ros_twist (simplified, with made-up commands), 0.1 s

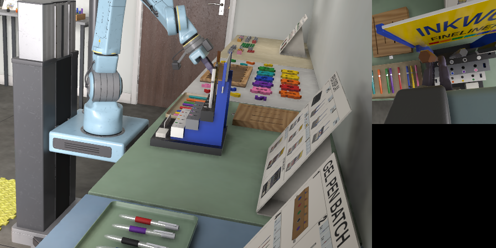R 483 -177 207, 68 2 -73, 5 -100 1, 8. Base. Camera 667 -1573 494, -17 93 -31, 97 21 9

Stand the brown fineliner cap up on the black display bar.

twist: {linear: {x: 0.000, y: 0.000, z: 0.000}, angular: {x: 0.00, y: 0.00, z: 0.00}}
gripper: {position: 0.000}
cmd_vel: {linear: {x: 0.000, y: 0.000}, angular: {z: 0.00}}
